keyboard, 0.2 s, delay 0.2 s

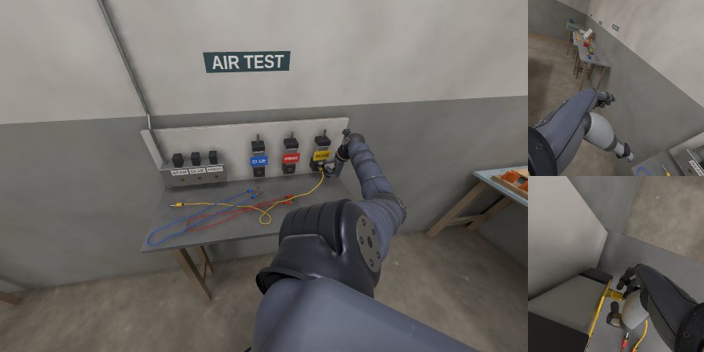R 269 531 681, -77 58 27, 62 78 6, 13, tips 16 27 106, 17 68 107, 6 43 70, -10 41 61, -22 39 55. L -481 251 77, -9 50 86, 100 2 9, 96, tips 15 12 123, 21 -106 124, 4 -106 125, -13 -107 122, -28 -104 102. Base. Head -63 40. Camera 609, 0 64 77, 100 0 0

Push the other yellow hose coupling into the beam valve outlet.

R> d2 r16 s18 i2 q4 l2 x1 ring 0 0 1 little 0 0 1
